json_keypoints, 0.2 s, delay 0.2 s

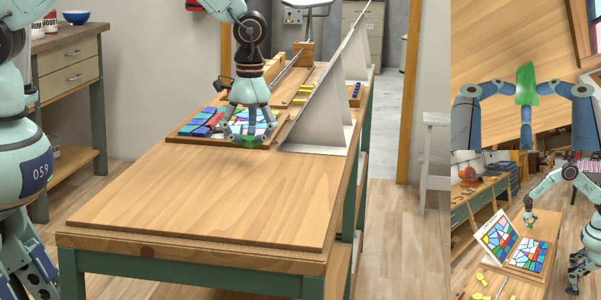R 538 105 69, 1 0 -100, 82 58 1, 35, tips 0 -26 133, 23 13 133, -21 13 132. Base. Camera 854 -1368 519, -23 93 -30, 97 25 0
{"arm": {"points": [537.1, 105.4, 188.6, 515.7, 89.0, 68.4, 560.8, 120.9, 68.8], "thumb": [0.0, -26.0, 132.7], "index": [23.0, 13.2, 132.6], "middle": [-20.9, 12.7, 131.7]}, "base": [0.0, 0.0, 0.000]}

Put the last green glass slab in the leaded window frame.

{"arm": {"points": [479.0, 182.6, 200.8, 459.1, 180.3, 80.8, 499.1, 184.4, 80.8], "thumb": [0.0, -15.4, 127.1], "index": [7.8, 3.3, 123.0], "middle": [-8.4, 5.7, 124.2]}}
